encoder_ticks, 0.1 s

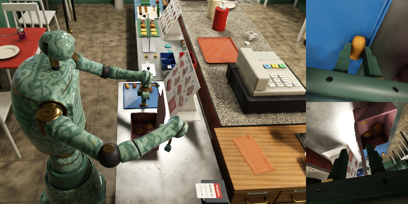R joints 94 43 -82 71 149 -99 -28, 566 -204 1063, -7 57 -82, -99 4 11, 35. L joints 44 33 -38 89 97 -131 -96, 490 264 847, -6 -1 -100, 8 -100 1, 23. Torso joints 340. Base. Camera 384 -1093 2045, 9 75 -66, 99 -10 3
3115,2532,1116,2852,3742,925,1725,35,2554,2426,1610,3057,3155,561,952,23,340,0,0,2048

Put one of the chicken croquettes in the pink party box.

3115,2533,1116,2853,3742,925,1725,35,2584,2445,1594,3081,3216,526,1000,21,340,0,0,2048
